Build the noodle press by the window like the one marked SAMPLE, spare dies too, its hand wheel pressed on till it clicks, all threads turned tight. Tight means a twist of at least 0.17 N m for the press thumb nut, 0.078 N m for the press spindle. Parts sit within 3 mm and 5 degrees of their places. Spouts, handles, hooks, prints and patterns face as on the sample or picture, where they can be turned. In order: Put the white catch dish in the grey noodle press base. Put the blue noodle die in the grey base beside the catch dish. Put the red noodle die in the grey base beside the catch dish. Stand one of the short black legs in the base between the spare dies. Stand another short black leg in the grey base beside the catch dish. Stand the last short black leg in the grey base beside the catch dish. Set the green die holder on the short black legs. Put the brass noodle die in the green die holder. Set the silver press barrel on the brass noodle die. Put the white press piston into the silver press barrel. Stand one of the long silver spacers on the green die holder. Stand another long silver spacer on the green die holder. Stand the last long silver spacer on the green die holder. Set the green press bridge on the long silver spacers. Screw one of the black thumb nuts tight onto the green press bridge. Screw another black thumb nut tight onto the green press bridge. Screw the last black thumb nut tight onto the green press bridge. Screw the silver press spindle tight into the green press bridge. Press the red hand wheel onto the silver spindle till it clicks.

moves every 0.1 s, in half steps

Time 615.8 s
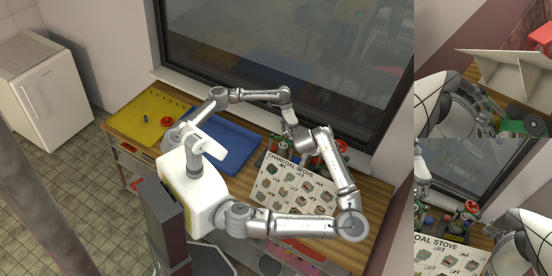C548 R608789481500600500581500558104t509490633i525612635m506613635r489613631e620767391 L605841570500600501454499589022t516468633i525430635m507429634r489457566e510788582

Lt502478493r500499497
L498496496498508500500t502477492r500499497
L498498496500526500500t502477492r500499497
L498498496500538500500t502477492
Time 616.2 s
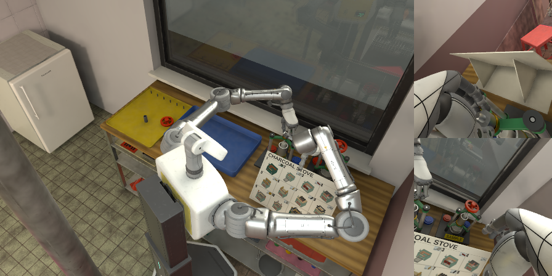C548 R608789481500600500581500558104t509490633i525612635m506613635r489613631e620767391 L605841570500600501465499594022t516468633i525430635m506430635r489455562e513788580

L498496496500544500500t502478492i499509497r500499498
L498496496500544500500t502478492
L497496494500544502500t501478492r500498499
L497496494502534502500t501478493
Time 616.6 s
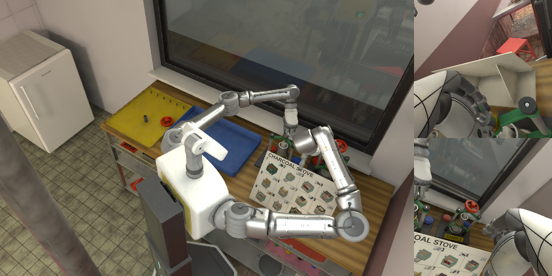C548 R608789481500600500581500558104t509490633i525612635m506613635r489613631e620767391 L605841570499600500494500600022t516468633i525430635m506430635r489454560e523788572

L497496494502518500500t501478493
Lt501478493
Lt501478493
L497496494500502500500t501478492
L496498498500500500500t501478492m501509496
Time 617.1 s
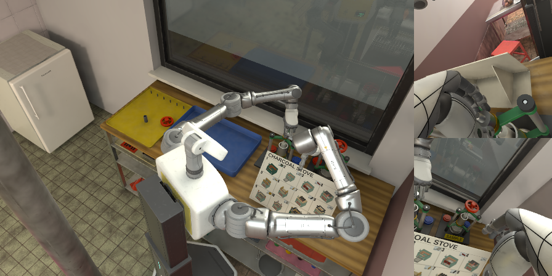C548 R608789481500600500581500558104t509490633i525612635m506613635r489613631e620767391 L605841570500600501498499600022t516468633i525430634m506430635r489453560e526787569

Lt501478492
Lt501478493
Lt501479493
L496498498500500500500t501479493
Lt501479493
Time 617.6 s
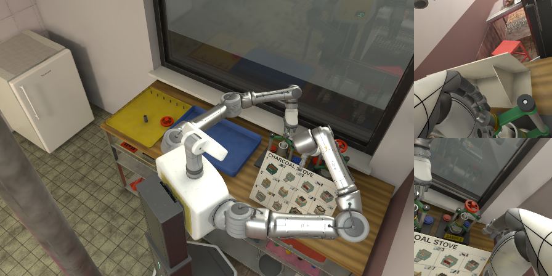C548 R608789481500600500581500558104t509490633i525612635m506613635r489613631e620767391 L605841570499600501497499600022t516468633i525430634m506429634r489453560e526787569

Lt501479493
Lt500479493
Lt500485495i499506498m500507497
L496496496500504500500t500496499i500502500m500502500
L497496494500506500500t500501500i500499500m500499500
L499496494
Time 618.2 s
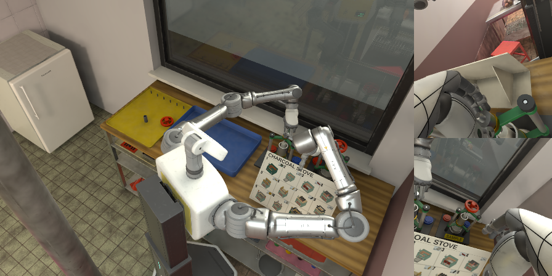C548 R608789481500600500581500558104t509490633i525612635m506613635r489613631e620767391 L605841570499600500499500600024t515469633i525429635m506429635r489453560e527787569

Li500499500m500499500
L496496496500502498500t500500499i500499500m500499500
Lt500502500i500497500m500497500
Lm500498500
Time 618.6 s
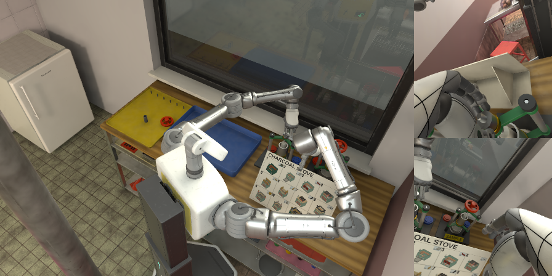C548 R608789481500600500581500558104t509490633i525612635m506613635r489613631e620767391 L606841569500600500500500600029t515472633i525427635m506427635r489453560e527787568

Li500499500
Li500501500
hold
L494498497500498500500t500501501i500497501m501499501r500503511
L494498499500484500500i500498501
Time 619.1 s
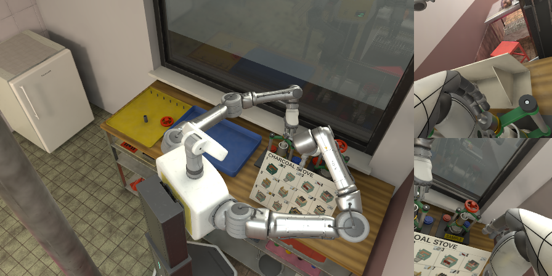C548 R608789481500600500581500558104t509490633i525612635m506613635r489613631e620767391 L606840569500600501499499600032t515474634i525425635m507425635r489456566e527787569

L494498499500468500500r500503508
L494498501500450500500r500500503
L494500501500442498500t501497500i500502500m500502500r500500501
L496498500500448498500t501494500i500506500m500505500e447504539
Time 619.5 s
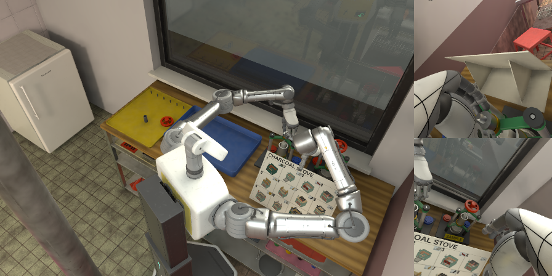C548 R608789481500600500581500558104t509490633i525612635m506613635r489613631e620767391 L605841569499600501464498593030t515472634i525426636m507426635r489457572e516789578

L496498498498462498500t501494500m500505500
L498498498498480498500t500498500i500506500m500506500
Lt500500499i500506500m500501500
L498498498500498500500t501486496i499506498m499506497r500500498
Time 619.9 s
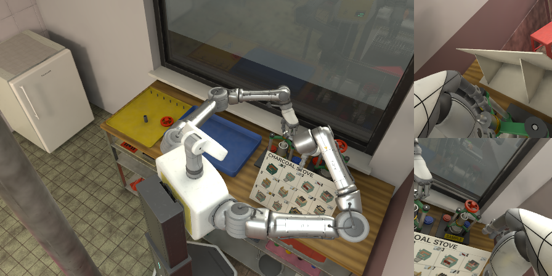C548 R608789481500600500581500558104t509490633i525612635m506613635r489613631e620767391 L606840569500600501452499588025t515472635i526432636m507430636r489457571e510789582

L496498500t503473491i498510496m499510495r500500497
Lt503473492r500500497
Lt503474492r500500497
Lt503473491i498512496m500511496r500500497
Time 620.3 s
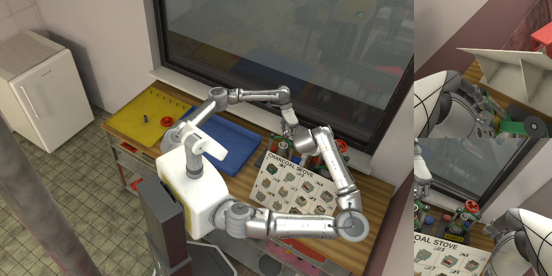C548 R608789481500600500581500558104t509490633i525612635m506613635r489613631e620767391 L605841569499600501452499588022t515469634i525431635m507430635r489456567e510789582

L498496498t503470489i498514495m499513495r500500497
L500496498t503469488i498515495m499514494r500500497
Lt503469488r500499497
Lt503469488r500499497
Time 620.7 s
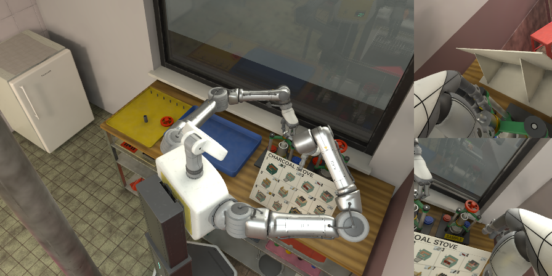C548 R608789481500600500581500558104t509490633i525612635m506613635r489613631e620767391 L605841569499600501452499588021t515469634i526431635m506431635r489456563e510789582

Lt503469488r500499497
Lt503469489r500499498
L498496496500510500500t503469489
L498496496500528500500t503469488r500498499
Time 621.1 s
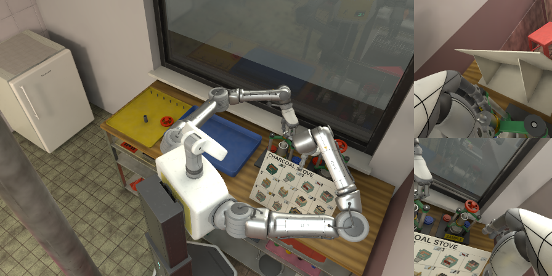C548 R608789481500600500581500558104t509490633i525612635m506613635r489613631e620767391 L605841569499600501457499590021t515469634i526431635m506431635r489455561e511789581

L500496496500540500500t503469488
L500496496500544500500t502469488
L500496496500544500500t502470489m501513495
L500496496500546500500t502470489
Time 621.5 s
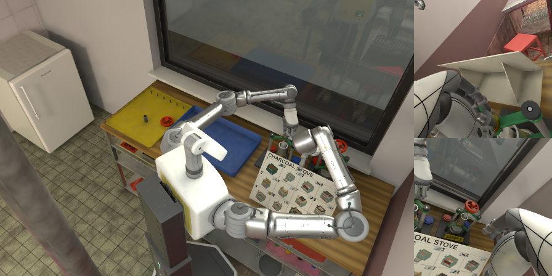C548 R608789481500600500581500558104t509490633i525612635m506613635r489613631e620767391 L606841570500600500485500599021t516468634i526430636m506432635r489453560e521789574

L499498494500536500500t502470489i498517494
Lt502470489m500511495
Lt502470488
Lt502469488
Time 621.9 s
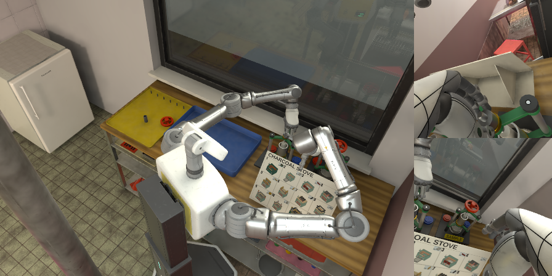C548 R608789481500600500581500558104t509490633i525612635m506613635r489613631e620767391 L606841570500600500495500600020t515468634i526430636m505433634r489453560e526788569

L494498497500500500500t502470489
Lt502470489i497518494
Lt501470489
Lt501470489
Lt501470489
L494498497500500500500t501470489m501510496
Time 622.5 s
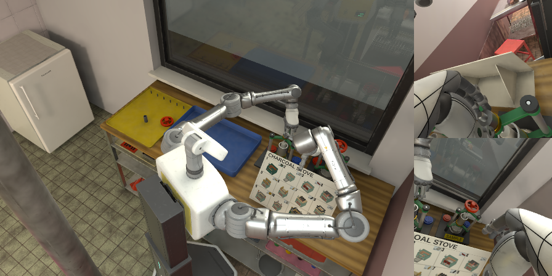C548 R608789481500600500581500558104t509490633i525612635m506613635r489613631e620767391 L606841570500600500494500600020t515468634i526430636m505433634r489453560e526788570

Lt501470489
Lt501470489
Lt501470488
L494498497t500480493i497512496m500506497
L494498495502506500500t500495499i499503499m500502499
L495496493502510500500t500501500i501500500m500499500
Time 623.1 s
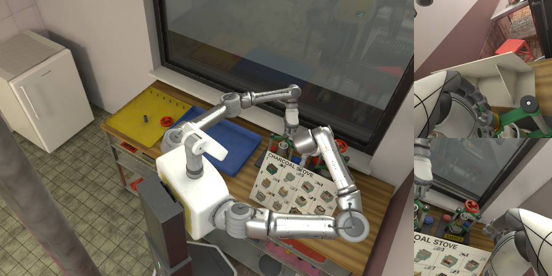C548 R608789481500600500581500558104t509490633i525612635m506613635r489613631e620767391 L606841570499600500494500600021t515469634i526429636m506432635r489453560e526788570

Li501500500
Lt500499500i500499500m500499500
Lt500499500i500498500m500499500
Lt500502499i500496500m500496500
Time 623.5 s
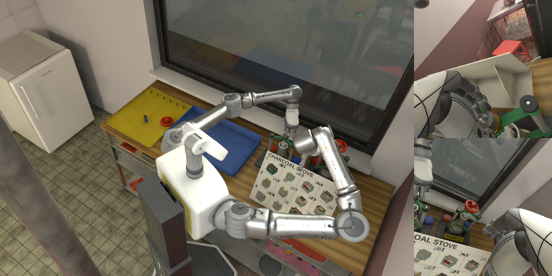C548 R608789481500600500581500558104t509490633i525612635m506613635r489613631e620767391 L606840569499600501497499600026t515472635i527428636m506431635r489453560e527788569

L494498497500502500500t499504499i500495500m500493500r500502504
Lt499504499i499496500m501494500r500503507
Lt500502500r500503507
Lr500501506
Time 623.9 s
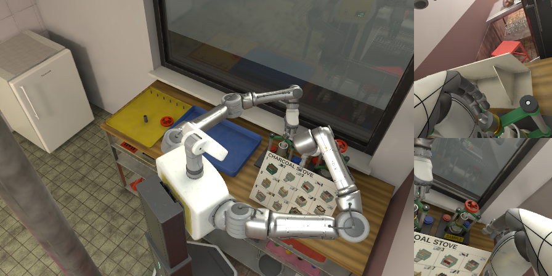C548 R608789481500600500581500558104t509490633i525612635m506613635r489613631e620767391 L606840569499600501498499600036t514476634i526423636m507424635r489457568e527788568

Lr500500504
hold
L494498499
Lr500500501
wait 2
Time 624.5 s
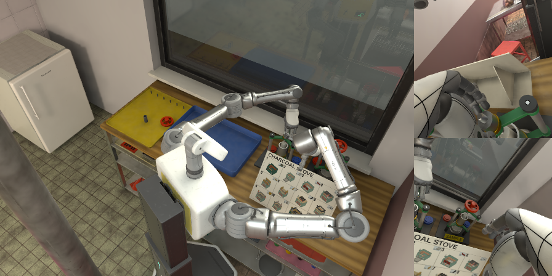C548 R608789481500600500581500558104t509490633i525612635m506613635r489613631e620767391 L606840569499600501498499600036t514476634i526423636m507424635r489456571e527788568

L492478499500494498500
L490454501500488498500
L475430509500480500500e462468534
L456422519500472500500t500502501i500498500m500497501e436466555
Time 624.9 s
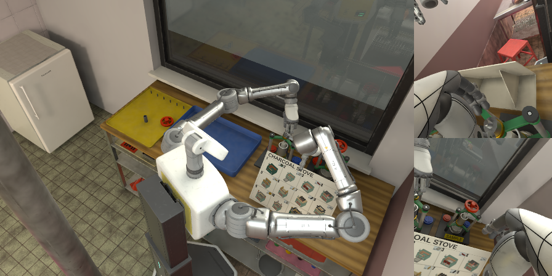C548 R608789481500600500581500558104t509490633i525612635m506613635r489613631e620767391 L603830571499600501487499599036t514476634i526423636m507424635r489456571e522784574

L428448532498466500500e402486572
L405488544498462500500t500501500m500498500e377508575
L398516549498462500500e368520566
L402528548498462500500e372514552
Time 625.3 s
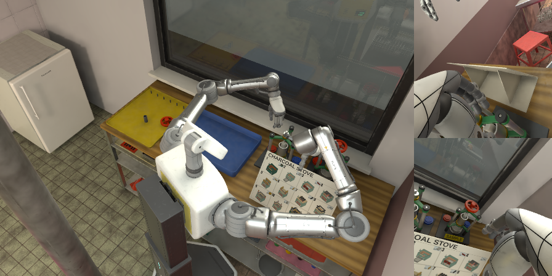C548 R608789481500600500581500558104t509490633i525612635m506613635r489613631e620766391 L585828580500600501461499592039t514477634i526421636m507421635r489456571e496783589

L411532543498460500500
L415530539498460500500
L417528537498462500500
L417528537498462500500
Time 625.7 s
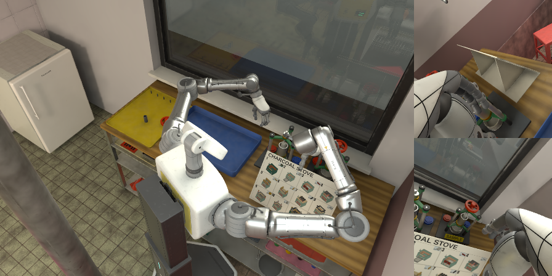C548 R608789481500600500581500558104t509490633i525612635m506613635r489613631e620767391 L567835588500600500436500577039t514477634i526421636m507421635r489456571e471785596

L422528536498462500500
L424526536500462500500
L426526534500462500500
L426526532500460500500e415480491
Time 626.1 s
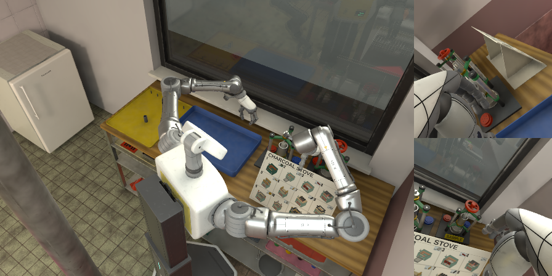C548 R608789481500600500581500558104t509490633i525612635m506613635r489613631e620767391 L551841596500600500417500556039t514477634i526421636m507421635r489456571e449783597

L426526532500460500500e421472487
L428524532500462500500
L430524533500462500500
L430524533500462500500
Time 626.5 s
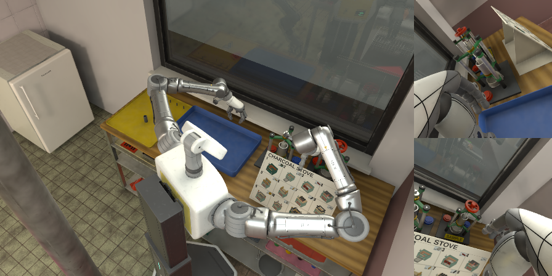C548 R608789481500600500581500558104t509490633i525612635m506613635r489613631e620767391 L537846604500600500405500530039t514477634i526421636m507421635r489456571e432777593

L430524531500462500500
L432524531500462500500
L432524531500462500500
L430524531500460500500
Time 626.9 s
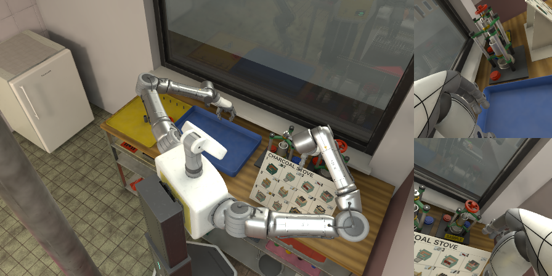C548 R608789481500600500581500558104t509490633i525612635m506613635r489613631e620767391 L522852611500600499400500502039t514477634i526421636m507421635r489456571e420771588

L432522531502460500500
L432524531502462500500
L432524531500462500500
L430524531500460500500
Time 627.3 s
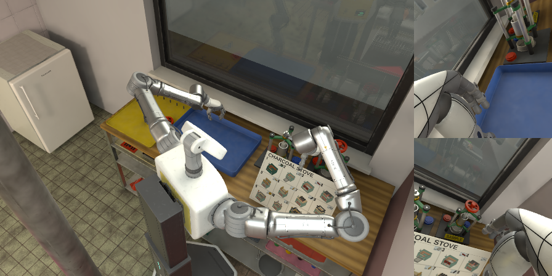C548 R608789481500600500581500558104t509490633i525612635m506613635r489613631e620767391 L508857618500600499404500473039t514477634i526421636m507421635r489456571e412766583

L432524531502460500500
L430524531502462500500
L430524531500462500500
L430524533500460498500
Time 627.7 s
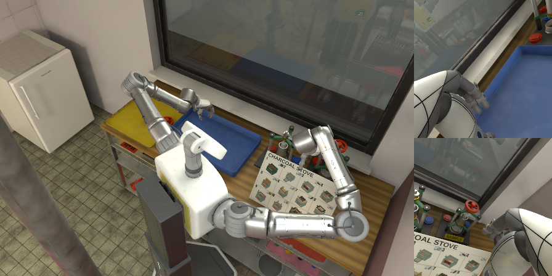C548 R608789481500600500581500558104t509490633i525612635m506613635r489613631e620767391 L493863626500600499415500447039t514477634i526421636m507421635r489456571e407763580

L428526532500460498500
L428526532500460500500
L426526532500462500500
L426524532500462500500
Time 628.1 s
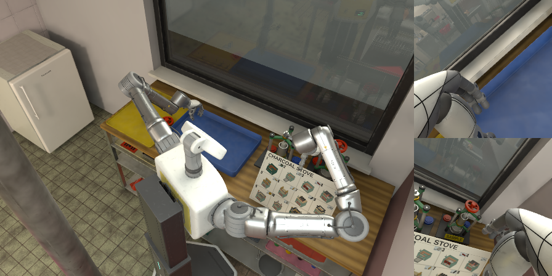C548 R608789481500600500581500558104t509490633i525612635m506613635r489613631e620767391 L478869633501600499433500426039t514477634i526421636m507421635r489456571e405762578

L422526534500460500500
L422526536502460500500
L418528535502460500500
L415528537500460500500
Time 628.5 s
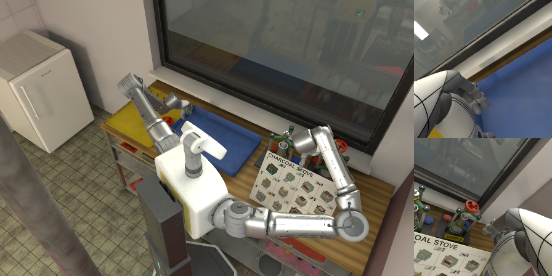C548 R608789481500600500581500558104t509490633i525612635m506613635r489613631e620767391 L461875642501600500457500410039t514477634i526421636m507421635r489456571e403762577

L411530539500460500500
L409532540500460500500
L407532542502462500500
L405534542502462500500
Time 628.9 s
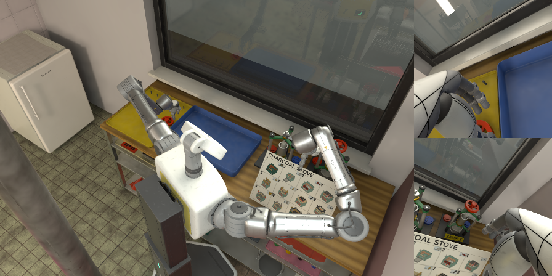C548 R608789481500600500581500558104t509490633i525612635m506613635r489613631e620767391 L442882651501600500485500401039t514477634i526421636m507421635r489456571e402767578

L409538540502466502500
L420542533500470502500
L449544521500478500500e505546511
L477540508502484500500e509538511
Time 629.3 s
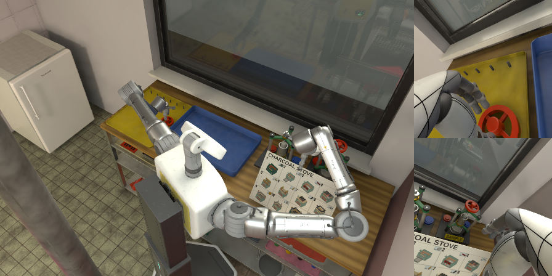C548 R608789481500600500581500558104t509490633i525612635m506613635r489613631e620767391 L428892658502600499504499400039t514477634i526421636m507421635r489456571e401776579

L496522502e505526507
Le502510502
hold
hold
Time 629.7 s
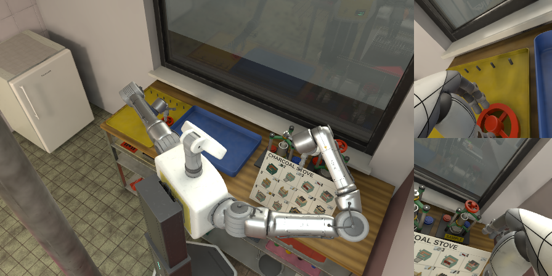C548 R608789481500600500581500558104t509490633i525612635m506613635r489613631e620766391 L428894658501600500506500400039t514477634i526421636m507421635r489456571e402778579

hold
hold
L502498496
L504498496
hold
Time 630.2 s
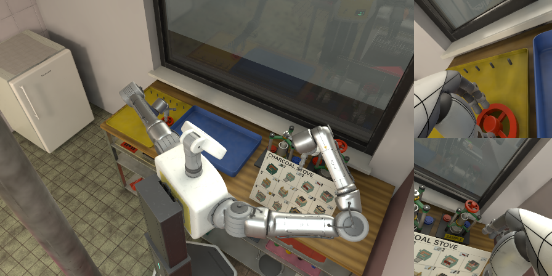C548 R608789481500600500581500558104t509490633i525612635m506613635r489613631e620767391 L429894658501600500506500400039t514477634i526421636m507421635r489456571e402778580

L500496496
hold
hold
L496506500500502502500
L494516501
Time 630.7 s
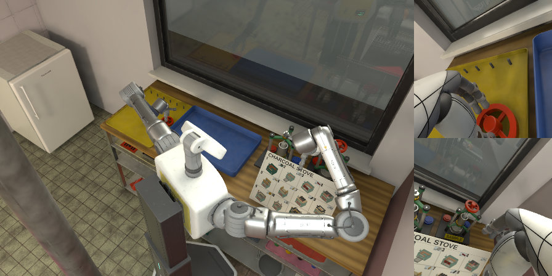C548 R608789481500600500581500558104t509490633i525612635m506613635r489613631e620767391 L428894658500600500506500400039t514477634i526421636m507421635r489456571e402779580

L496520500
L496516500t500498500i500503500m500501500
L498512498t501495500i500506500m500505500
L498508498i500506500
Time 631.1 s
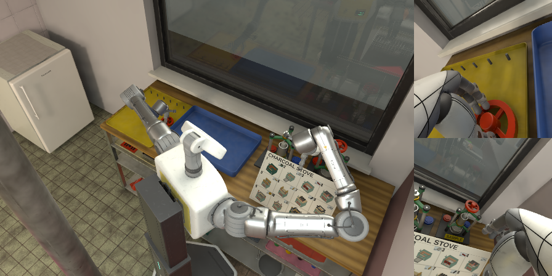C548 R608789481500600500581500558104t509490633i525612635m506613635r489613631e620767391 L428898659500600500505500400035t514475634i526424636m507423635r489456571e402783580

Lt501496500i500506500m500505500
Lt501496500i500506500m500505500
Li500506500m500505500
Lt501496500i500506500m500505500
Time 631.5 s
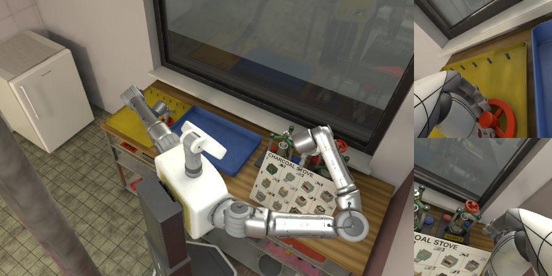C548 R608789481500600500581500558104t509490633i525612635m506613635r489613631e620767391 L428899659500600500505500400024t515471634i526431636m507430635r489456571e402784580

Lt500501500i500501499m500505500
Lm500505500
Lm500505500
Lt501495499i499503499m500501499
Lt501487497i499506499m500503498r500500497
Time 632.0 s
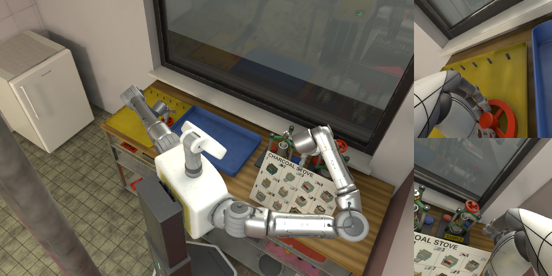C548 R608789481500600500581500558104t509490633i525612635m506613635r489613631e620767391 L428899659500600500505500400022t515472634i526432635m507435636r489456571e402784580

L500494496t501485497i499507499m500504498
L500476496500502500500t501484496i499507498m500506497r500500497
L502452496500504500500t501484496i499509497m499507497r500500497
L513424493500508500500t501484496m499508497r500500497
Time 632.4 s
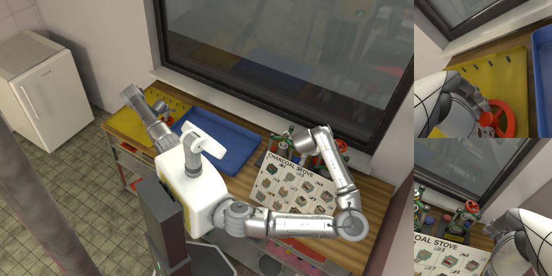C548 R608789482500600500581500558104t509490633i525612635m506613635r489613631e620767391 L428895659500600500504500400019t515469634i526433635m507435635r489456567e402779580

L528406487500510500500t501484495i498509497r500500497
L553408480500510500500t501481495i498510497m500508497r500499497
L574420472500512500500t502479494i498511497m500509496r500499497
L592440468500514500500t502478493i498512496r500499497
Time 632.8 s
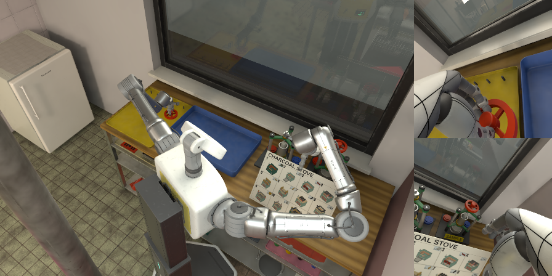C548 R608789481500600500581500558104t509490633i525612635m506613635r489613631e620767391 L439877655500600500496500400018t515469634i526433635m507435635r489455563e403764578

L600456467500514500500t502479493r500499497
L604466465498514500500t501479493
L604464465498514500500t501479493r500499499
L605464463500516500500t501479493
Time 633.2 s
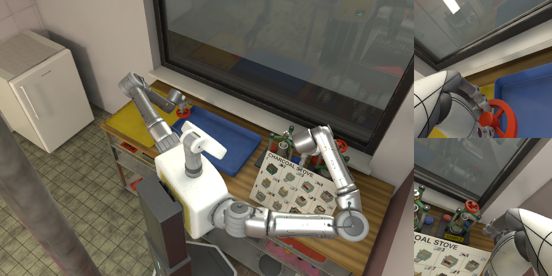C548 R608789481500600500581500558104t509490633i525612635m506613635r489613631e620766391 L460869649499600500486500401018t515469634i526433635m507435635r489454561e405762578

L605464461500516498500t501479493
L605464461500516498500t501479493
L605464461500518500500t501479493
L603466461500518500500t501479493
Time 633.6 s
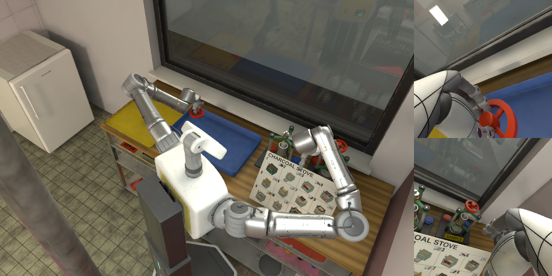C548 R608789481500600500581500558104t509490633i525612635m506613635r489613631e620766391 L483862641500600500474500403018t515469634i526433635m507435635r489454560e407766581

L601464459500518500500t501479493
L602464455500518498500t501479493
L602464453500518498500t501479493
L600464453500518500500t501479493
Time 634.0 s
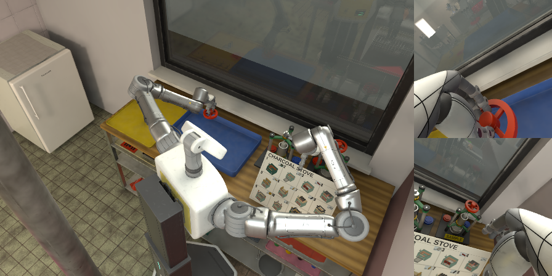C548 R608789481500600500581500558104t509490633i525612635m506613635r489613631e620766391 L504855632500600500462500408018t515469634i526433635m507435635r489454560e413773585

L598464450500518500500t501479493
L596464446500518500500t501479493e555538528
L597464444500518498500t501479494
L597464442500518498500t501479494
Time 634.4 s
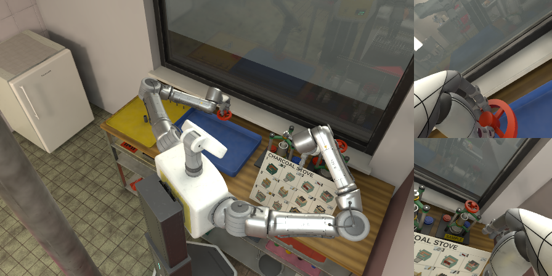C548 R608789481500600500581500558104t509490633i525612635m506613635r489613631e620765391 L525848621500600500450500413018t515469634i526433635m507435635r489454560e424781591

L595466440500518500500t501479493
L593464440500518500500t501479493e582528523
L591466438500518500500t501479493e582522519
L592464436500518498500t501479493
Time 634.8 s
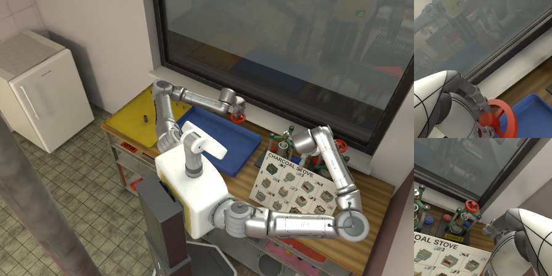C548 R608789481500600500581500558104t509490633i525612635m506613635r489613631e620767391 L545842609499600500439500421018t515469634i526433635m507435635r489454560e439787595

L590462435498516498500t501479493
L588464435498516500500t501479493
L590464435500516500500t501479493
L590466435500516498500t501479494
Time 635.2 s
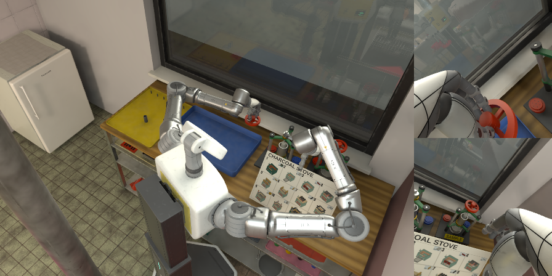C548 R608789481500600500581500558104t509490633i525612635m506613635r489613631e620766391 L564834596499600499430499429018t515469634i526433635m507435635r489454560e458791597

L590466433500516498500t501479494e603502493
L590464435500514498500t501479493e602494489
L590464433500514498500t501479493
L588464435500512500500t500479493
